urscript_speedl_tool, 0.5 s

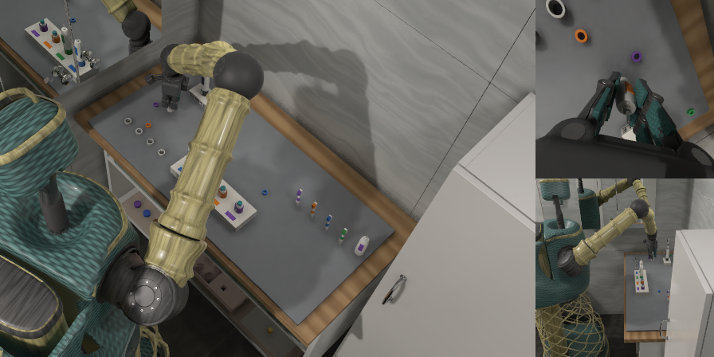R -112 1617 1376, -6 99 15, 13 -14 98, 24. Base. Camera 1688, 10 82 56, 99 -13 0

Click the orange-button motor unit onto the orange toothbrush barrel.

speedl(in_tool([-0.131, -0.085, -0.134, 0.08, 0.00, -0.38]), a=5)
rq_move(255)
set_base([0.000, 0.000, 0.000])
